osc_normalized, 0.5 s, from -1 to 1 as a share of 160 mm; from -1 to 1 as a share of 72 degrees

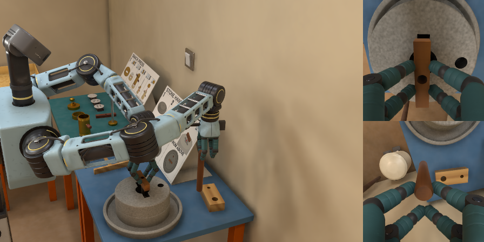R 586 -260 288, 0 0 -100, 31 95 0, 16, tips 19 -16 131, 19 17 131, -19 7 131, -19 -4 131. L 404 -133 164, 0 1 -100, 100 -3 0, 14, tips 19 13 131, 19 -17 131, -19 -17 130, -19 14 131. Base. Camera -41 -1306 1015, 40 80 -45, 90 -43 3

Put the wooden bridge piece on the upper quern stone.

[0.000, 0.002, 0.000, 0.000, 0.000, 0.000, 0.98, 0.000, 0.000, 0.000, 0.000, 0.000, 0.000, 0.000, 0.000, 0.000, 0.000, 0.000, 0.000, 0.000, 0.001, 0.000, 0.000, 0.000, 0.000, 0.99, 0.000, 0.006, 0.006, 0.000, 0.000, 0.000, 0.000, 0.006, -0.005, 0.000, 0.000, 0.000, 0.000, 0.000, 0.001]
